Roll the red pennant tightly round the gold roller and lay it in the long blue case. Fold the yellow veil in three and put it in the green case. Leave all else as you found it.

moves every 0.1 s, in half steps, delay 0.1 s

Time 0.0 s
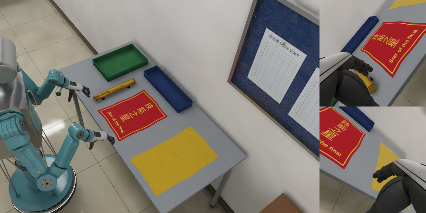C550 R440848473500600500593500537096t515488623i521606624m504606625e382843419 L396846555500600500407500463096t515512623i521394624m504394625e329853561

hold
B502496503
B506485510
B511472519
B516460527
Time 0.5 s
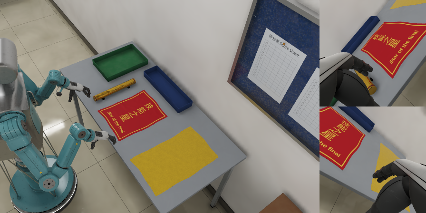C550 R443847473500600500592500539096t515488623i521606624m504606625e385843418 L397846554500600500408500461096t515512623i521394624m504394625e330853560

B519451532
B521447535
B522448536
B520452533
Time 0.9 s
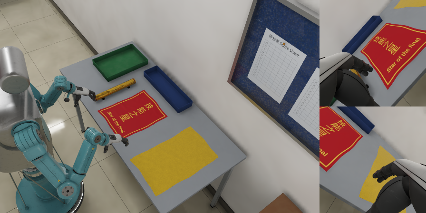C550 R462848469500600500588500548096t515488623i521606624m504606625e407843409 L408846545500600500412500452096t515512623i521394624m504394625e339853546

B516460527
B511471520
B506485511
hold
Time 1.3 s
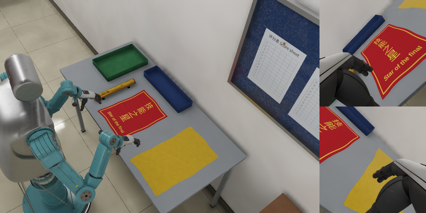C550 R476848468500600500584500555096t515488623i521606624m504606625e428843404 L417846540500600500416500445096t515512623i521394624m504394625e349853534

hold
hold
hold
hold
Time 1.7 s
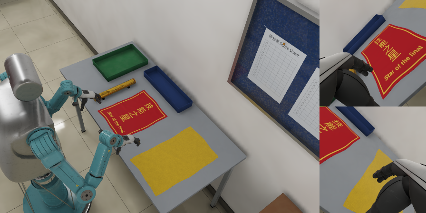C550 R476848469500600500584500555096t515488623i521606624m504606625e429843404 L416846541500600500416500445096t515512623i521394624m504394625e349853533

hold
R502494509t500502501i500498501m500497500 L507498520500516500500t500498501i500502501m500503500
R503490516t500508501i500492501m500492500 L516494542500532500500t500492501i500508501m500508500e502492554
R506488522t500511501i500489501m500488500 L518492554500538500500t500489501i500511501m500512500e500486577
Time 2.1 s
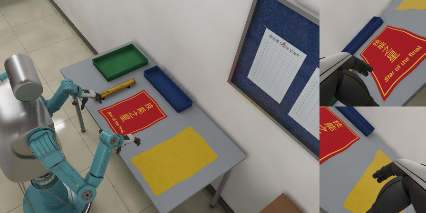C550 R476847470500600500584500555096t515491624i521603625m504603625e431842406 L418846545500600500411500455096t515509624i521397625m504397625e349852538

R506488522t500512500i500487500m500488500 L516492552500538500500t500488500i500513500m500512500e497482582
R504486520t500512500i500489500m500488500 L516492549500538500500t500488500i500511500m500512500e494478582
R504486520t500512500i500489500m500488500 L518492551500538500500t500496500i500502500m500502500e492472582
R504488520t500514500i500488500m500488500 L518490551499538498500t500481500i500512500m500507500e490468577
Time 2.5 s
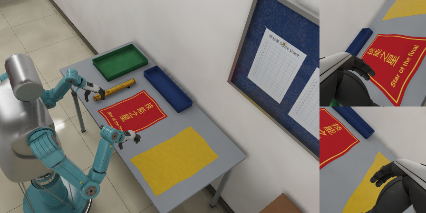C550 R477844474500600500584500555071t515504624i521589625m504590625e433842409 L421844554499600501402500478071t515496624i521411625m504410625e349849551

R504488520t500513500i500489500m500488500 L518490551499536498500t500496500i500504500m500504500e494470563
R504486520t500504500i500498500m500499500 L516492549500536500500t500488500i500507500e501472547
R504486520t501516498i500490499m500495499 L516492549500538500500t500505500i500498500e507472539
R504488520t500501500i500496500m500496500 L518492551500538500500
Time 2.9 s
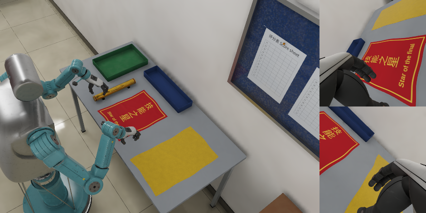C550 R478842478500600500584500555049t515516624i521579626m504580625e437841414 L425842565500600501400500505056t515486625i521417626m504414625e348843565

R504488520t500502500m500495500 L516492552500538500500
R504488520t500503500i500496500m500498500 L518492551499538498500
R504488520t500499500i500501500m500499500 L518492551499538498500
R504488520i500501500 L518492551500538500500
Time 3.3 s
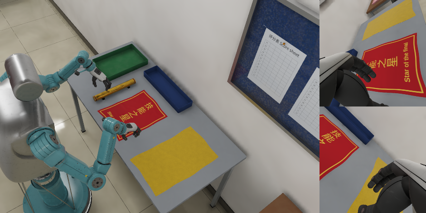C550 R479839483500600500584500555037t515522624i521572625m504575625e439839419 L428841576500600500406500533062t515491625i521415626m504414625e351836573

R504486520 L518492551500536500500
R504488520 L518492551500536500500
R504488520500498500500 L518492551502538499500
R504488520 L518492551502538499500
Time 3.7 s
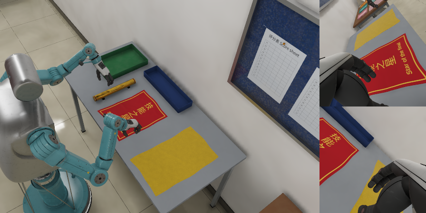C550 R480836487500600500584500555040t515520624i521574625m504575625e442838423 L432839587500600499418500557062t515492625i521415626m504414625e357826579

R504488520 L518492551500538500500
R506486522 L518492551501538502500
R504488520 L515492548503536500500
R502492511 L509496529502522499500
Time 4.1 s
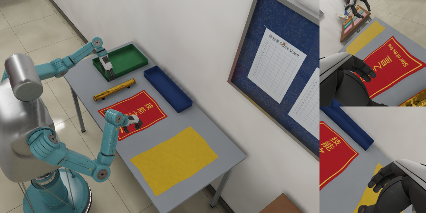C550 R481834491500600500583500555040t515520624i521574625m504575625e444836428 L436837597500600500437500578062t515492625i521415626m504414625e366812583

hold
hold
L500500500
hold
R500506500 L501504502
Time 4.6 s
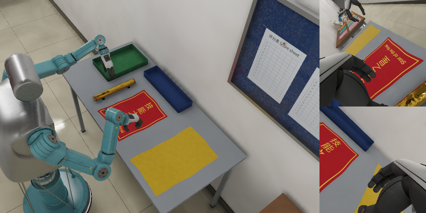C550 R481833492500600500583500555040t515520624i521574625m504575625e445835430 L437837600500600500442500582062t515492625i521415626m504414625e370806584

R501518502e501518502 L501518502e506520500
R501534502e505538506 L500534500498500501500e505544503
R501548502e505552506 L500552500e504562505
R503556500e501554502 L501558502e502564506
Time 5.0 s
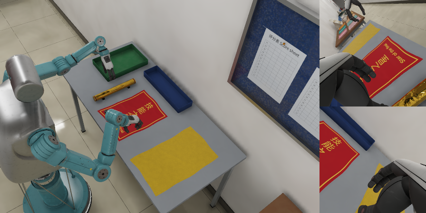C550 R481839492500600500583500555040t515520624i521574625m504575625e445842430 L437842600500600499442500582062t515492625i521415626m504414625e370814584

R500550500e503552503 L500550500e501560507
R500546500498500501500e505548503 L500544500e501558507
R500540500e508546506 L500540500e501556507
R500540500e507546505 L500540500e501556510
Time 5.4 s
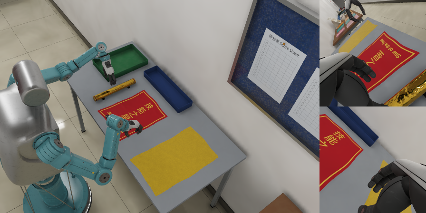C550 R482849493499600499583501555040t515520624i521574625m504575625e446852430 L437853600500600499442500582062t515492625i521415626m504414625e370827586

R500538500e508546506 L500538500e501554510
R500538500e510546505 L498538501e501554510
R500532500502500499500e511546506 L497532500e499552511
R499520498e513538512 L499520498e501544513
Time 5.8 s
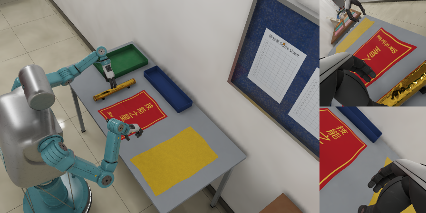C550 R481857492499600499583501555040t515520624i521574625m504575625e447862432 L437861600500600499442500582062t515492625i521415626m504414625e370838588

hold
L500498500502500499500
R499498498
hold
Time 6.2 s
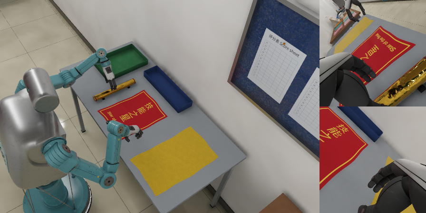C550 R481859492500600500583500555040t515520624i521574625m504575625e449864433 L437862600500600500442500582062t515492625i521415626m504414625e370841589

hold
hold
R500500500 Le492492509
Le482482521
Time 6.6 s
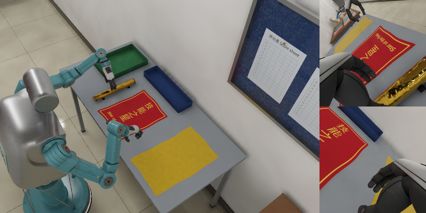C550 R481859492500600500583500555040t515520624i521574625m504575625e449864433 L437862600500600500442500582062t515492625i521415626m504414625e370840589

Le474476528
Le474474528
Le476470527
Le480468526
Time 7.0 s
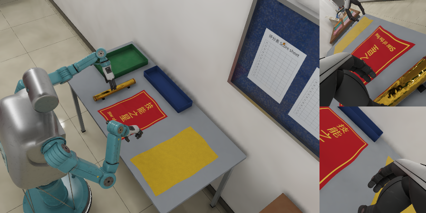C550 R481859492500600500583500555040t515520624i521574625m504575625e449864433 L437863600500600500442500582062t515492625i521415626m504414625e365837594

Le481466524
Le482466521
Le485464519
Le488466516
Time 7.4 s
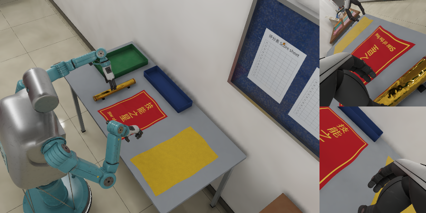C550 R481859492500600500583500555040t515520624i521574625m504575625e449864433 L437862600500600500442500582062t515492625i521415626m504414625e361829599

hold
hold
hold
Re506496492
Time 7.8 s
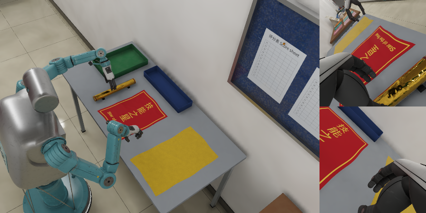C550 R481859492500600500583500555040t515520624i521574625m504575625e449864433 L437862600500600500442500582062t515492625i521415626m504414625e359825601

Re523480469
Re539460447
R500500500e544448441
Re542442442
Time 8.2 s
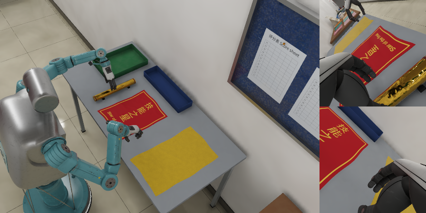C550 R481859492500600499583500555040t515520624i521574625m504575625e453860427 L437862600500600500442500582062t515492625i521415626m504414625e359825601

Re539438447
Re537436452
Re533434455
R500500500e528432462
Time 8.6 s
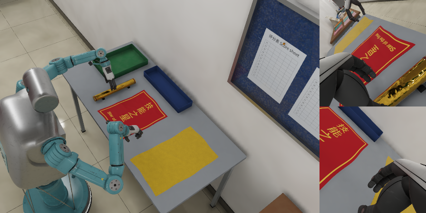C550 R481859492500600499583500555040t515520624i521574625m504575625e463844414 L437863600500600500442500582062t515492625i521415626m504414625e359825601

Re523436469
hold
hold
hold
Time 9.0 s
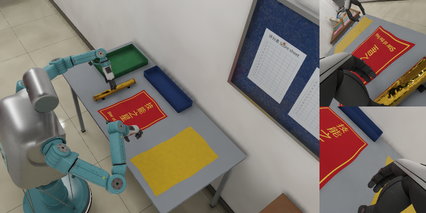C550 R481859492500600500583500555040t515520624i521574625m504575625e466836410 L437863600500600500442500582062t515492625i521415626m504414625e359825601

L514522509
L528544520
L533556522500500503500
L527552519
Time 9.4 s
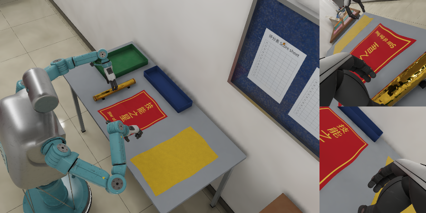C550 R481859492500600500583500555040t515520624i521574625m504575625e466836410 L441868602500600500442500582062t515492625i521415626m504414625e366826598

L518548511
L509544508
L504528505
hold
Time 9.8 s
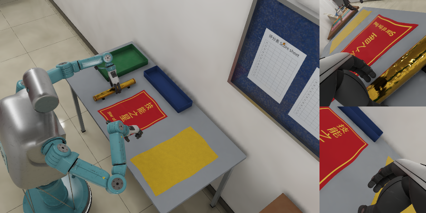C550 R481859492500600500583500555040t515520624i521574625m504575625e466836410 L444877605499600500442500582062t515492625i521415626m504414625e371828594

hold
Lt500498500i500502500m500503500
Lt500495500i500504500m500505500
Li500504500m500505500
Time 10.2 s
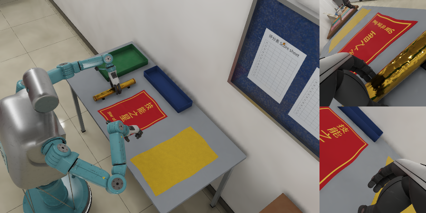C550 R481859492500600500583500555040t515520624i521574625m504575625e466836410 L444878605499600500442500582061t515491625i521416626m504416625e371828594

Lt500496500i500505500m500505500
Lt500496500i500505500m500505500
Lt500496500i500505500m500505500
Lt500496500i500505500m500505500
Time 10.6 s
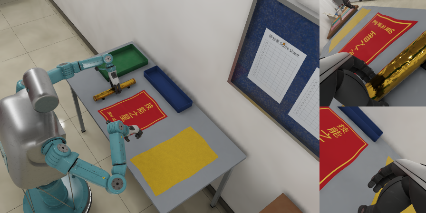C550 R481859492500600500583500555040t515520624i521574625m504575625e466836410 L444878605499600500442500582049t515486625i521422626m504422625e371828594

Lt500496500i500506500m500505500
Lt500496500i500506500m500505500
Lt500496500i500506500m500505500
Lt500495500i500501500m500505500
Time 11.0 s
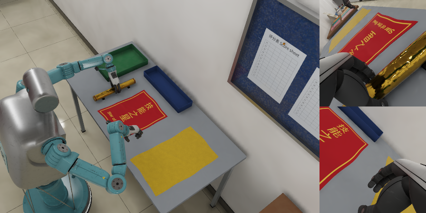C550 R481859492500600500583500555040t515520624i521574625m504575625e466836410 L444878605499600500442500582039t516481625i521428626m504427625e371828594

Lt500495500m500500499
Lt500497499i500504499m500502499
Lt500490498i500510498m500504499
Lt501483496i500515497m500508498
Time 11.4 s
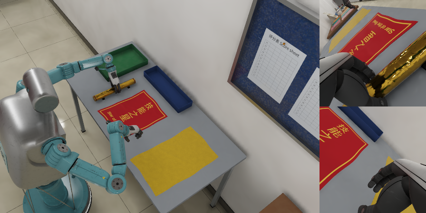C550 R481859492500600500583500555040t515520624i521574625m504575625e466836410 L444878605499600500442500582036t515479625i521429626m504428625e371828594

Lt501481495i499515496m500508498
Lt501480495i499515496m500508498
hold
hold
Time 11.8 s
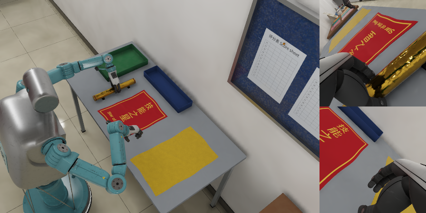C550 R481859492500600500583500555040t515520624i521574625m504575625e466836410 L444878605499600500442500582033t515478624i521431625m504430625e371828594

L502478496500496500500
L505456490500492500500
L510454481500484500500e476488515
L515468468500474500500
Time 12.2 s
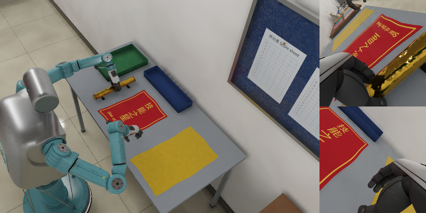C550 R481859492500600500583500555040t515520624i521574625m504575625e466836410 L445873604499600500439499579032t515478624i521431625m504431625e370827595

L517482459500468500500
L519488454499464498500
L519490452499462498500
L520490450500462500500
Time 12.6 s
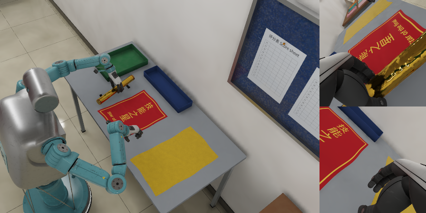C550 R481859492500600500583500555040t515520624i521574625m504575625e466836410 L449869594500600500420500559032t515478624i521431625m504431625e362829599

L522490452500462500500
L520490453499462498500
L520490453499462498500
L522490452500460500500
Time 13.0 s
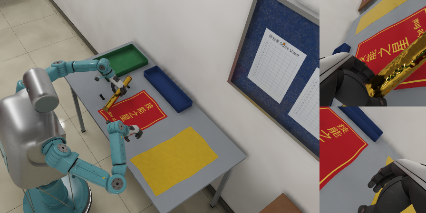C550 R481859492500600500583500555040t515520624i521574625m504575625e466836410 L453867584500600500406500535032t515478624i521431625m504431625e361829599

L522494452498460501500e516496494
L520500453497462500500e519498491
L519506452499462498500
L519510452500462500500
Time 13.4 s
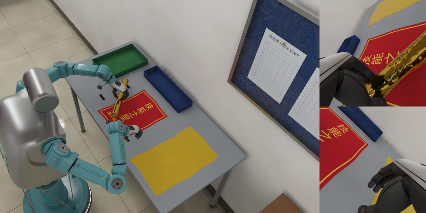C550 R481859492500600500583500555040t515520624i521574625m504575625e466836410 L457866575500600500401500511032t515478624i521431625m504431625e364829598

L522512452500462500500
L522512452500462500500
L519512452500460500500
L519512452500460500500t503480495
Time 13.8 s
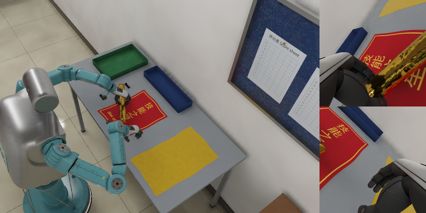C550 R481859492500600500583500555040t515520624i521574625m504575625e466836410 L461869565500600500401500483032t515478624i521431625m504431625e371832593

L520514453500462500500
L520514453500462500500
L520512453500462500500
L519510454500464500500
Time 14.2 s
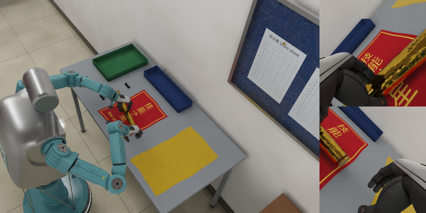C550 R481859492500600500583500555040t515520624i521574625m504575625e466836410 L466872555500600500410499456032t516478624i521431625m504431625e381835584

L512506471500478500500
hold
L500500500
hold
